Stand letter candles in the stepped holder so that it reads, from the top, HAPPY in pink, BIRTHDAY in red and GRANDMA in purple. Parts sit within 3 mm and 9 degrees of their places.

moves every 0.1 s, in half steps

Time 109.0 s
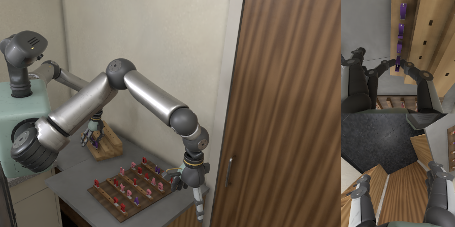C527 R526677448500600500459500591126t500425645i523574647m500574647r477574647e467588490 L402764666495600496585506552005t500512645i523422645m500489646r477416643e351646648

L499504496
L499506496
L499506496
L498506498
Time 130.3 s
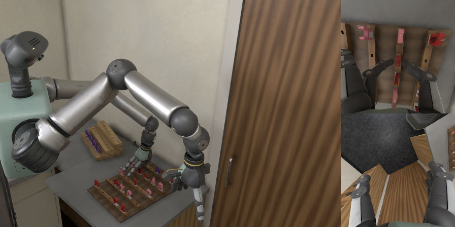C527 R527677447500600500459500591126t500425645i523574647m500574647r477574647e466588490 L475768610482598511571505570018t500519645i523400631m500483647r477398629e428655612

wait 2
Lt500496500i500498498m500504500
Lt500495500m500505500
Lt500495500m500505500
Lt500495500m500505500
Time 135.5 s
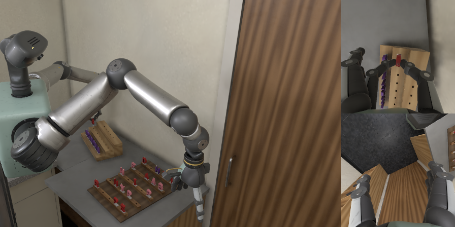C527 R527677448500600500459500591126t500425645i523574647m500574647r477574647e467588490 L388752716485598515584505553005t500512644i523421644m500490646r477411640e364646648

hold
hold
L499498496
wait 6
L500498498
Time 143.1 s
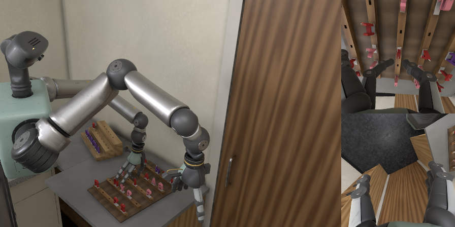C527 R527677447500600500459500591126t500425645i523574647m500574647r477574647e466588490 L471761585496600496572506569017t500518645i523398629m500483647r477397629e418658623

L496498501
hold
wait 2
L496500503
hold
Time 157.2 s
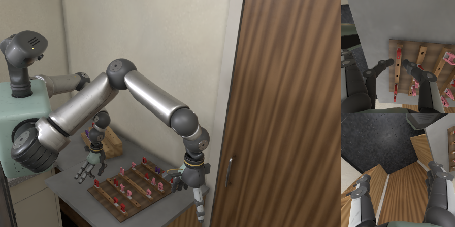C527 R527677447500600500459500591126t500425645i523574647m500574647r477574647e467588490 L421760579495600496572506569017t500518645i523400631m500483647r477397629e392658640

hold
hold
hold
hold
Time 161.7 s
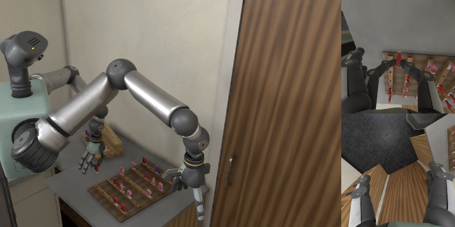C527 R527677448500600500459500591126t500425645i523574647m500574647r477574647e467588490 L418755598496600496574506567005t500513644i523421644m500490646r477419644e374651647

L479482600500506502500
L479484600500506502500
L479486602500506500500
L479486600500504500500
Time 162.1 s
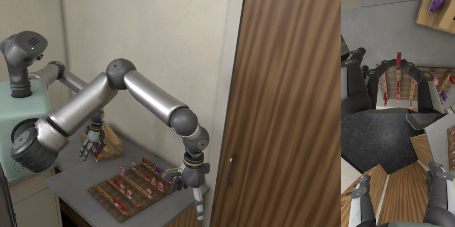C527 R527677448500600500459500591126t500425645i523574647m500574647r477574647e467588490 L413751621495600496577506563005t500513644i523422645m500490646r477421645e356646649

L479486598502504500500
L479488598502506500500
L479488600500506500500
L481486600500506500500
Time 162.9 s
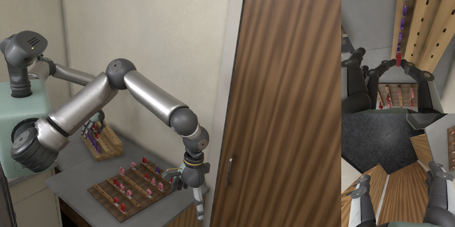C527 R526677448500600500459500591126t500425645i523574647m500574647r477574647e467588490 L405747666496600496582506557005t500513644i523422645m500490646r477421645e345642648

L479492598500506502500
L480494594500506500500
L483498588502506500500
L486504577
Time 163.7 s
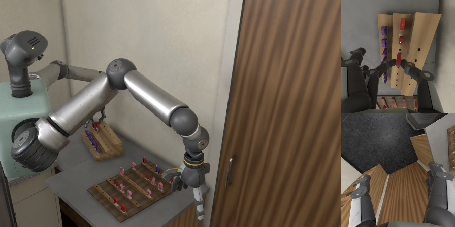C527 R527677448500600500459500591126t500425645i523574647m500574647r477574647e467588490 L399750700495600496586506551005t500513644i523422645m500490646r477421645e361646649

L496512503
hold
hold
hold
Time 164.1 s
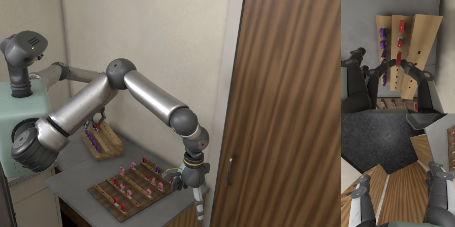C527 R526677448500600500459500591126t500425645i523574647m500574647r477574647e467588490 L398752701495600497586506551005t500513644i523422645m500490646r477421645e362647648

hold
hold
L499496494
hold
L499496494
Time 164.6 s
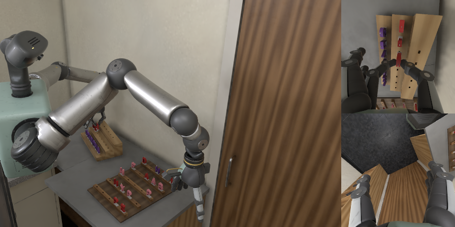C527 R527677448500600500459500591126t500425645i523574647m500574647r477574647e467588490 L398752701495600497586506551005t500513644i523422645m500490646r477421645e362647648

hold
hold
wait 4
L499500496
L497504496
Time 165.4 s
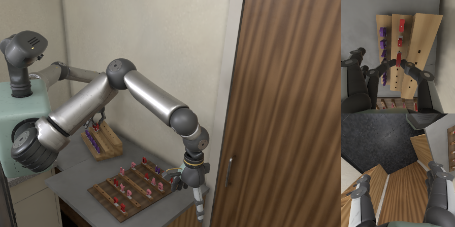C527 R526677448500600500459500591126t500425645i523574647m500574647r477574647e467588490 L399752700495600497586506552005t500513644i523422645m500490646r477421645e362647648

L497506496
L497506494498500500500
L497508494
L497508496
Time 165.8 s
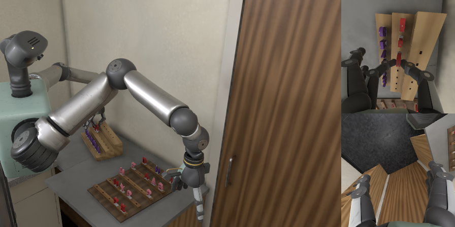C527 R526677448500600500459500591126t500425645i523574647m500574647r477574647e467588490 L398754700495600496586506551005t500513644i523422645m500490646r477421645e363649648

L497506496
L499504496
L499502496
L497502496
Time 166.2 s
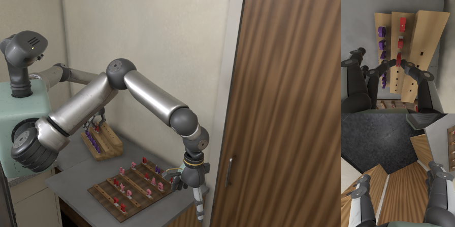C527 R526677448500600500459500591126t500425645i523574647m500574647r477574647e467588490 L398756700495600496586506551005t500513644i523422645m500490646r477421645e364649648

L498504498
L500506498
L499506496
L499506496
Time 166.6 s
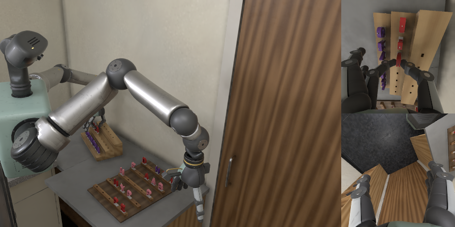C527 R527677448500600500459500591126t500425645i523574647m500574647r477574647e467588490 L398758700495600496586506551005t500513644i523422645m500490646r477421645e365650648

L499506496
L497506496
L497504496
L497502496
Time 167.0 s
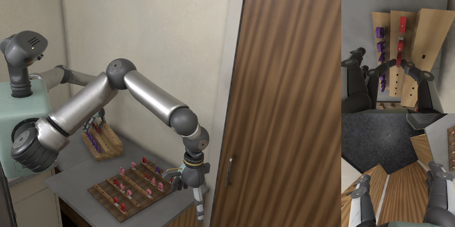C527 R527677448500600500459500591126t500425645i523574647m500574647r477574647e467588490 L398760700495600496586506551005t500513644i523422645m500490646r477421645e366651648

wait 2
Lt500493497m500510496r500501500
Lt500498499m500504499
Lt500501500m500499500r500499500
Lr500499500
Lt500501500
Lt500501500m500499500
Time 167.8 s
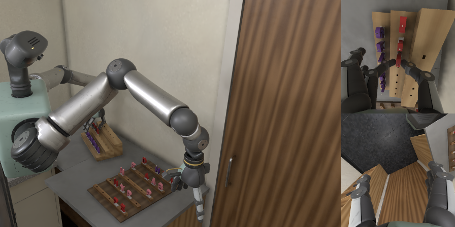C527 R527677448500600500459500591126t500425645i523574647m500574647r477574647e467588490 L398760700495600496586506551008t500514644i523422645m500488647r477421645e366652648

Lt500504500i500497499m500496500r500497499
L499498496t500505500m500495500
Lt500504500i500495498r500495497
Lt500502500i500488493r500490494
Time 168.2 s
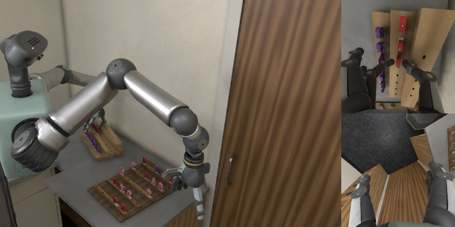C527 R527677448500600500459500591126t500425645i523574647m500574647r477574647e467588490 L398760700495600496586506551017t500518644i523418643m500484647r477417643e366652648

L499494496i500486492r500489493
L501480496i500487491r500487491
L505468491i500489493r500489492
L519464479500498500500i500491493r500491492
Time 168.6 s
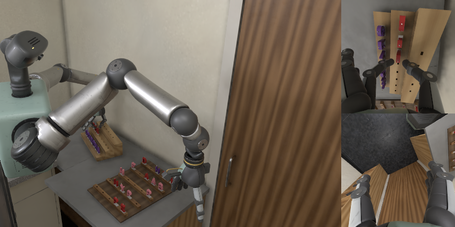C527 R527677448500600500459500591126t500425645i523574647m500574647r477574647e467588490 L399756699495600496585506552017t500519644i523402633m500483647r477402633e364650648

L537466462r500494495
L555474447498496498500
L571482436i500496496e522488501
L578490429496496499500i500496496r500496496
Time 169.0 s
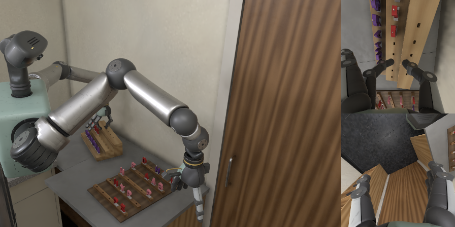C527 R526677448500600500459500591126t500425645i523574647m500574647r477574647e467588490 L413751687496600495584506554017t500519644i523401632m500483647r477401632e364646648

L582496427495494497500
L581502425495494497500
L581502425495496497500
L579502425497496496500
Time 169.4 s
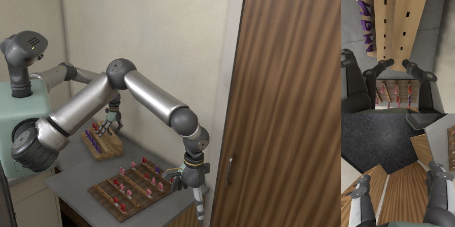C527 R527677448500600500459500591126t500425645i523574647m500574647r477574647e467588490 L431752672499600491582506557017t500519644i523401633m500483647r477401632e371647648

L581504425497496496500
L580504427495496497500
L583504424495494497500
L580506427498494498500
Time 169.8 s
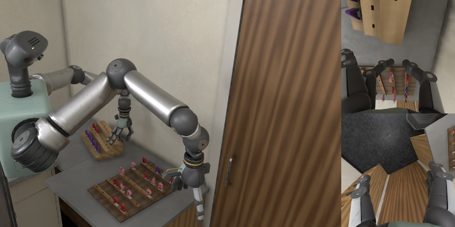C527 R527677448500600500459500591126t500425645i523574647m500574647r477574647e467588490 L450753655501599488580506560017t500519644i523401633m500483647r477401632e383650645

L580506427497496496500e569510477
L580504427497496496500
L579502425497496496500
L579504425495494497500
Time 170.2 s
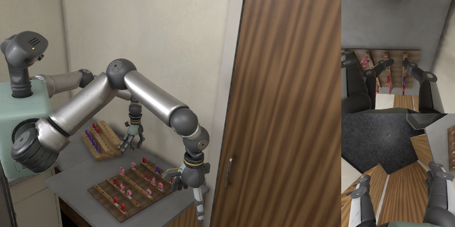C527 R527677448500600500459500591126t500425645i523574647m500574647r477574647e466588490 L468754639503599486578506563017t500519644i523401633m500483647r477401632e397652639

L580506427495494497500
L580506427497496496500
L580506427497496496500
L580506427497496496500
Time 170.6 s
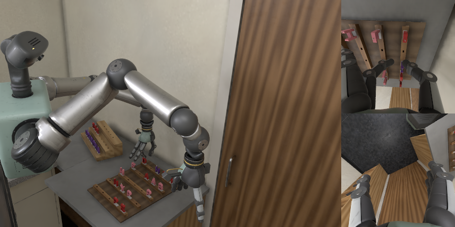C527 R527677448500600500459500591126t500425645i523574647m500574647r477574647e466588490 L486756623506598483576507565017t500519644i523401633m500483647r477401632e412656629

L578506427497496496500
L573506432497494496500
L564508440497494496500
L553510449
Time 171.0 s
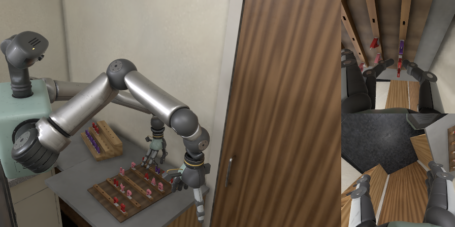C527 R527677447500600500459500591126t500425645i523574647m500574647r477574647e466588490 L502758609508598481573507568017t500519644i523401633m500483647r477401632e426659614

L544510457499498496500
L528510471
L513512482500498498500
L505508491
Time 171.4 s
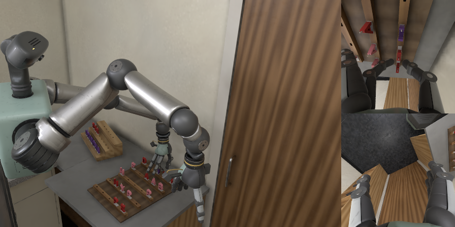C527 R527677447500600500459500591126t500425645i523574647m500574647r477574647e466588490 L509761604510598481573506569017t500519644i523401633m500483647r477401632e434662601

L497502496
hold
hold
hold
hold
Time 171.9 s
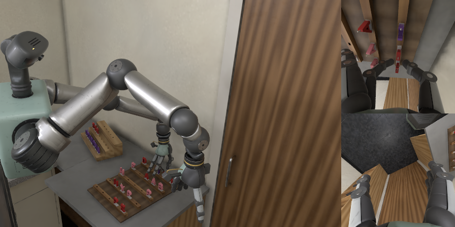C527 R527677447500600500459500591126t500425645i523574647m500574647r477574647e466588490 L509762604510598481573506569017t500519644i523401633m500483647r477401632e434663599

hold
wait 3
L491502497
L493510495
L493516495
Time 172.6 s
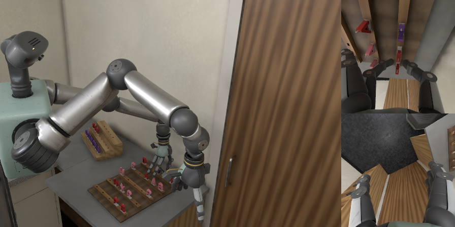C527 R527677447500600500459500591126t500425645i523574647m500574647r477574647e466588490 L509764603510598481573506569017t500519644i523401633m500483647r477401632e435664597

L493516497
L493516497
L491514497
L492508499
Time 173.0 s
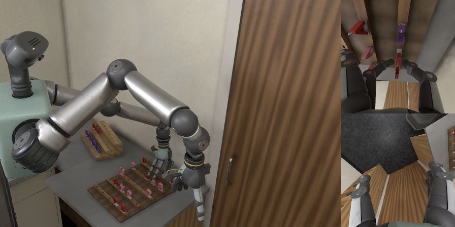C527 R527677447500600500459500591126t500425645i523574647m500574647r477574647e466588490 L510768603510598481573506568017t500519644i523401633m500483647r477401632e436667591

L492504499
hold
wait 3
Lt500499500m500502500r500497497
Lt500496500m500505500
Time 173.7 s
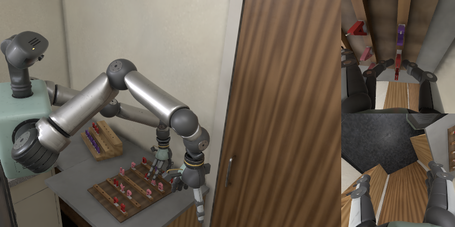C527 R527677447500600500459500591126t500425645i523574647m500574647r477574647e466588490 L510768603510598481573506568017t500518644i523401633m500484647r477401632e436668590

hold
Lt500496501m500505500
Lt500496501m500505500
Lt500496500m500505500
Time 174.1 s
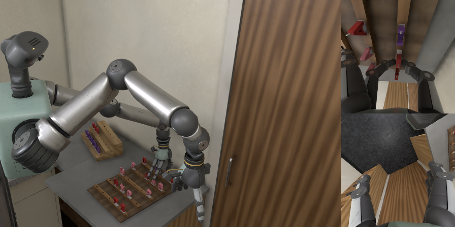C527 R527677447500600500459500591126t500425645i523574647m500574647r477574647e466588490 L510768603510598481573506568008t500514645i523401633m500489647r477401633e436668590

Lt500499499m500502499
Lt500496498i500497497m500507497r500497497
Lt500493497i500501500m500512494r500501500
Lt500490496i500504503m500515493r500504503
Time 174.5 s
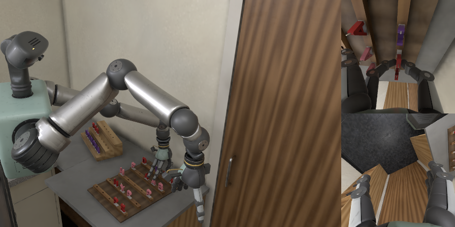C527 R527677447500600500459500591126t500425645i523574647m500574647r477574647e466588490 L510768603510598481573506568006t500514645i523404635m500490646r477404635e436668590

Li500505504r500505504
L492484499i500504503r500504503e497488519
L490470500i500502502r500502502e492474542
L490454500i500502501r500502501e488464552
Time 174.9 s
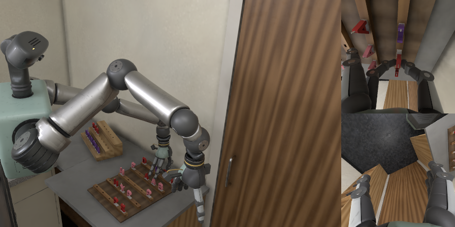C527 R527677447500600500459500591126t500425645i523574647m500574647r477574647e466588490 L509764603510598481573506569005t500513645i523410639m500490646r477410639e435664596

L486444502500502500500
L477434512i500502501r500502501
L465432522498502500500i500504502r500504502
L447442538498504500500i500505503r500505503
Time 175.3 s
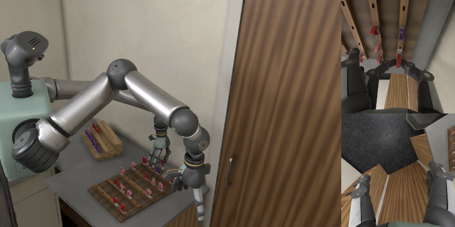C527 R527677447500600500459500591126t500425645i523574647m500574647r477574647e466588490 L505751607510598481574505568005t500513645i523413641m500490646r477413641e428655612

L431460551
L420476561498504500500i500504502r500505502
L415488566498506500500
L413494568500506502500
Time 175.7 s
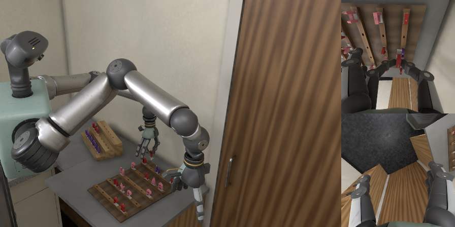C527 R527677448500600500459500591126t500425645i523574647m500574647r477574647e466588490 L487746621510598480576506565005t500513645i523418643m500490646r477419644e412651630

L415494568500506502500i500503501r500504502
L415494568500506500500
L415494566500506500500
L415496566i500502501
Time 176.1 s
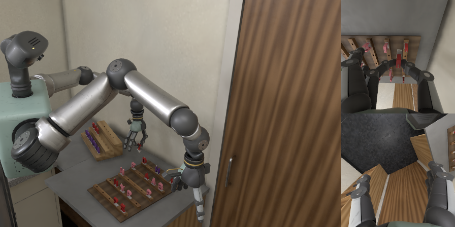C527 R527677447500600500459500591126t500425645i523574647m500574647r477574647e467588490 L469745637509598481578505562005t500513645i523421644m500490646r477422645e396649640

L415496568498504500500e443486527
L415494566498506500500
L415492566500506502500
L413496566500506502500
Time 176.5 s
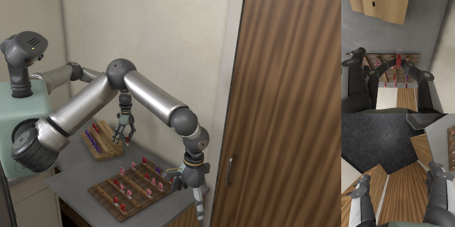C527 R527677448500600500459500591126t500425645i523574647m500574647r477574647e466588490 L451745652507598480581506559005t500513645i523422645m500490646r477422645e381646646

L417494565
L417494567500504500500
L415494568500506500500
L417496565500506500500
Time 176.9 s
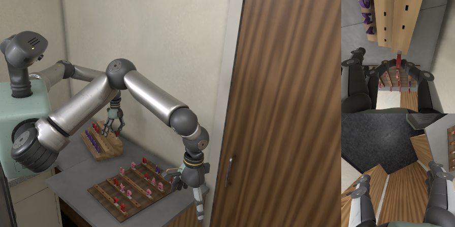C527 R526677448500600500459500591126t500425645i523574647m500574647r477574647e467588490 L432744667507598479583506555005t500513645i523422645m500490646r477422645e369645648

L417496565500504502500
L417500563500504502500
L419502563500504500500
L424506558500504500500
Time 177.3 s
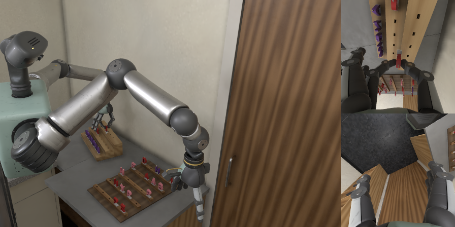C527 R526677448500600500459500591126t500425645i523574647m500574647r477574647e467589490 L415745682506598479585506553005t500513645i523422645m500490646r477422645e362644649

L433512551502504500500
L448516540502504500500
L456520531
L474524518
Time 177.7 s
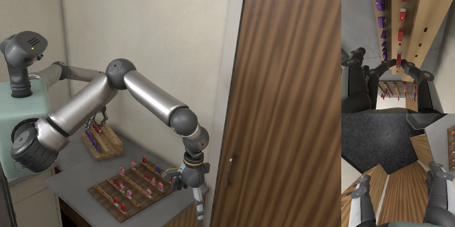C527 R526677448500600500459500591126t500425645i523574647m500574647r477574647e467589490 L404750692506598479586506551005t500513645i523422645m500490646r477422645e363647648

L487524506
L494514501
hold
hold
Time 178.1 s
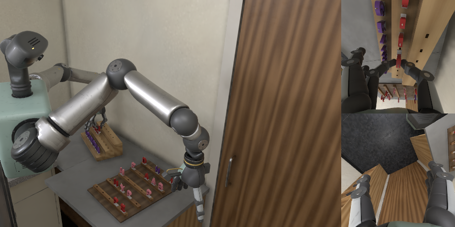C527 R527677448500600500459500591126t500425645i523574647m500574647r477574647e467589490 L403753693506598479586506551005t500513645i523422645m500490646r477422645e365649648

hold
hold
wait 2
L499500494
L499504492
